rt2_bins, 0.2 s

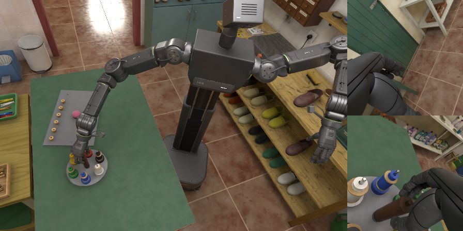R 496 -538 118, -2 0 -100, 98 -21 -2, 33, tips 12 17 104, 20 62 105, 5 63 105, -8 34 52, -18 33 48. L 393 410 444, 0 0 -100, -100 0 0, 81, tips 13 10 103, 18 -89 104, 3 -90 105, -11 -90 102, -24 -88 86. Base. Camera 920 -146 1156, -61 -1 -79, -18 98 12

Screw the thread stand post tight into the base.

0 128 127 128 128 129 198 150 128 128 128 128 128 128 128 128 128 128 128 129 127 128 129 128 128 128 128 128 128 0 128 128 128 128 128 128 128 128 128 128 128 128 128 128 128 128 128 128
